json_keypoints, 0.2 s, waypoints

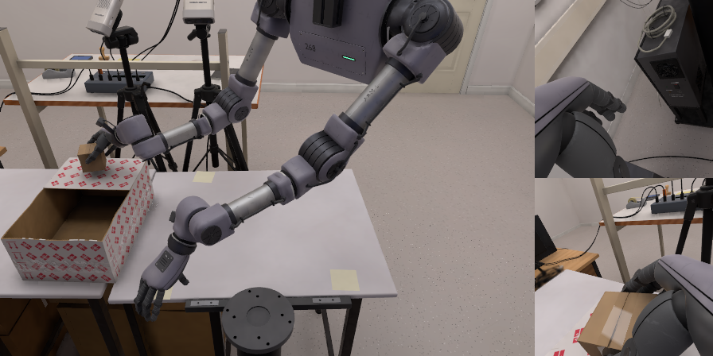R 545 -555 241, 68 -33 -65, -44 -90 0, 62, tips 15 8 125, 24 85 126, 5 85 125, -14 85 122, -36 83 109. L 623 -10 121, 0 0 -100, -100 0 0, 96, tips 15 12 123, 26 -105 124, 5 -106 125, -16 -106 122, -40 -102 103. Base. Camera 853 605 880, -56 -60 -57, -73 68 0
{"right": {"points": [463.4, -514.8, 319.0, 563.0, -518.2, 240.6, 526.8, -591.6, 240.6], "thumb": [15.3, 8.2, 124.5], "index": [24.0, 85.1, 125.6], "middle": [5.0, 85.1, 125.4], "ring": [-14.2, 84.9, 121.9], "little": [-35.7, 83.2, 109.5]}, "left": {"points": [622.7, -10.4, 241.3, 564.7, -10.4, 121.3, 680.7, -10.4, 121.3], "thumb": [15.0, 12.0, 123.1], "index": [25.9, -105.4, 124.4], "middle": [5.0, -106.2, 125.3], "ring": [-16.1, -106.3, 121.7], "little": [-39.7, -102.0, 103.2]}, "base": [0.0, 0.0, 0.000]}

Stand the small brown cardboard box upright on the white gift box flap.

{"right": {"points": [463.3, -514.9, 314.0, 559.8, -524.7, 235.6, 530.0, -585.1, 235.5], "thumb": [15.8, 20.2, 124.2], "index": [23.9, 80.0, 125.6], "middle": [5.0, 82.0, 125.1], "ring": [-14.2, 83.7, 122.1], "little": [-35.6, 82.0, 109.7]}}
